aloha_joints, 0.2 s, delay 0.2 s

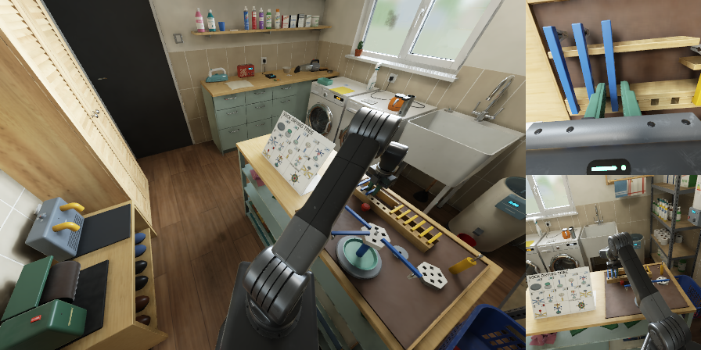R joints 34 64 51 0 65 20, 576 -432 59, 0 0 -100, -82 -58 0, 21. Torso joints 525. Base. Camera -85 9 712, 73 10 -68, 13 -99 0
[0.600, 1.111, 0.895, 0.002, 1.139, 0.352, 0.19, 0.525, 0.000, 0.000, 0.000]

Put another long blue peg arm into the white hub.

[0.598, 1.110, 0.899, -0.004, 1.131, 0.349, 0.00, 0.525, 0.000, 0.000, 0.000]
